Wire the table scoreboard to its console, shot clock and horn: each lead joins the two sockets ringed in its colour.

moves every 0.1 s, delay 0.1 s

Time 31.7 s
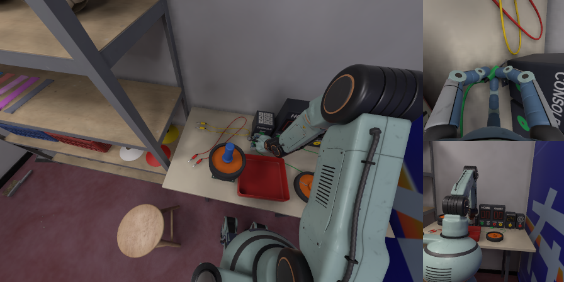C559 R558679354484580558574470560012t500485645i510506644m487509645e562545295

R503494496500507505500t500502499
R503496496500508506500t500503499
R503496497501509507500i499500500
R504497496501509507500m502497499
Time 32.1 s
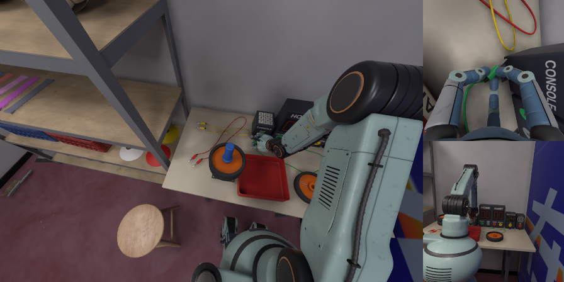C559 R559676353484578560581476553013t500484646i511506645m487509646e563543294

R505497495501508507500
R505496496501508506500
R505496496501507506500
R505496496501507506500
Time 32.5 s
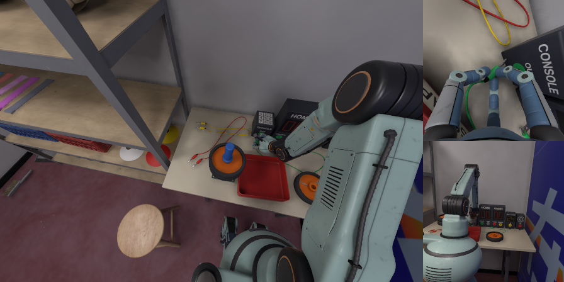C559 R561675351484576563589484542013t500485646i511506645m487509646e565543293

R505496496501507506500
R506497496501507505500
R506497496501508506500
R505497496501507506500
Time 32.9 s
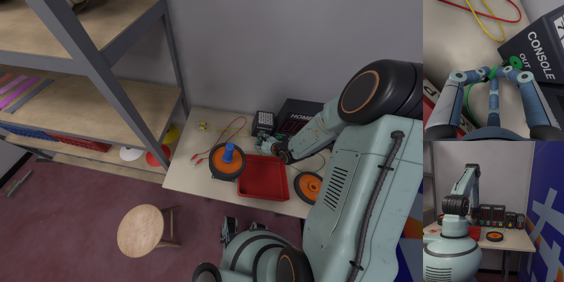C559 R564673350485573566594491532013t500485646i511506645m487509646e567542292

R504497497501506505500
R504498498501505503500
R502499499500503502500
R501500500
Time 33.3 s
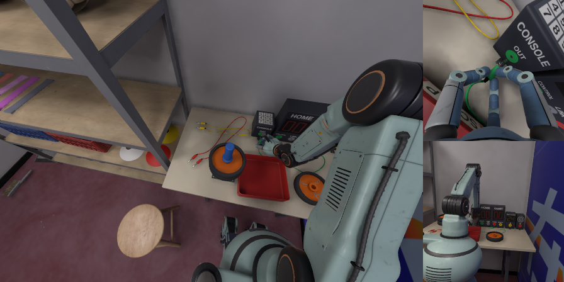C559 R566672348486571569597498523013t500485646i511506645m487509646e568542291

hold
hold
hold
R500500502499501500500
R500500505499502500500
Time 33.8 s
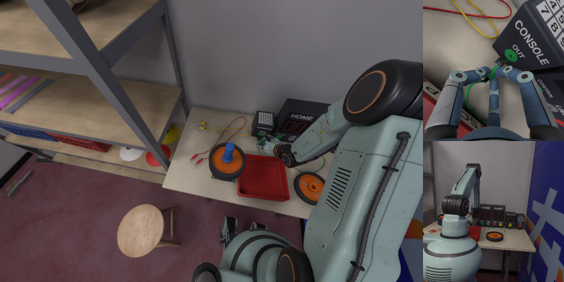C559 R566672348486571569598499522013t500485646i511506645m487509646e568541291

R501500506499502500500
R502500507499502500500
R502499506499501500500
R501500504
